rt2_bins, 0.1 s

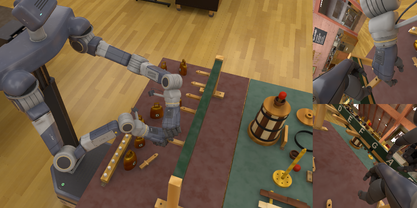R 591 -38 188, 20 7 -98, 90 39 21, 17, tips 15 24 125, 15 70 126, 6 41 72, -10 39 64, -22 39 60. L 648 -47 296, 34 -1 -94, 0 100 -1, 18, tips 15 -24 124, 15 -70 125, 6 -43 70, -10 -41 63, -22 -40 57. Base. Camera 815 -703 1256, -24 62 -75, 93 36 0

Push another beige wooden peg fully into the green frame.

0 120 130 129 128 129 128 206 128 128 128 128 128 128 128 130 130 128 129 129 128 128 128 130 128 129 128 129 128 209 128 128 128 128 128 128 128 129 128 128 128 128 128 128 128 128 128 128
